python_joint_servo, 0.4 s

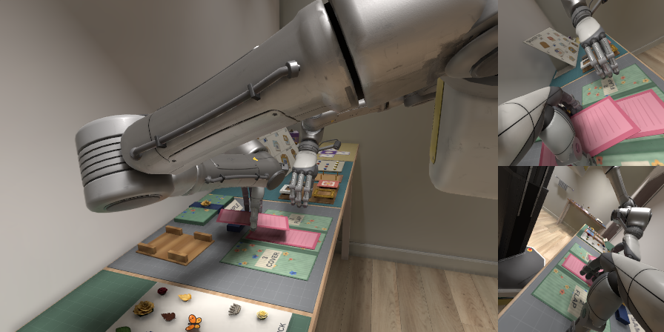R joints 32 72 -50 107 117 -61 -78, 477 -312 62, -3 13 -99, -19 97 14, 99, tips 9 -7 133, 25 109 135, 6 109 135, -11 109 131. L joints 63 27 -88 106 34 -49 50, 536 -116 66, 0 0 -100, -53 85 0, 91, tips 10 2 134, 24 -105 136, 7 -106 135, -11 -105 131. Torso joints 783. Camera 97 542 426, 55 -79 -27, -83 -56 -4
right.servo_j([0.564, 1.254, -0.864, 1.872, 2.036, -1.061, -1.363])
right.gripper.move(0.099)
right.move_thumb(0.009, -0.007, 0.133)
right.move_index(0.025, 0.109, 0.135)
right.move_middle(0.006, 0.109, 0.135)
right.move_ring(-0.011, 0.109, 0.131)
left.servo_j([1.106, 0.469, -1.543, 1.849, 0.589, -0.863, 0.876])
left.gripper.move(0.091)
left.move_thumb(0.010, 0.002, 0.134)
left.move_index(0.024, -0.105, 0.136)
left.move_middle(0.007, -0.106, 0.135)
left.move_ring(-0.011, -0.105, 0.131)
torso.move(0.783)

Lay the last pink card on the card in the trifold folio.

right.move_thumb(0.009, -0.006, 0.133)
right.move_index(0.025, 0.108, 0.135)
right.move_ring(-0.011, 0.110, 0.131)
left.servo_j([1.177, 0.405, -1.621, 1.855, 0.717, -0.739, 0.664])
left.gripper.move(0.090)
left.move_thumb(0.010, 0.001, 0.134)
left.move_index(0.024, -0.106, 0.136)
left.move_middle(0.007, -0.105, 0.135)
left.move_ring(-0.011, -0.104, 0.131)
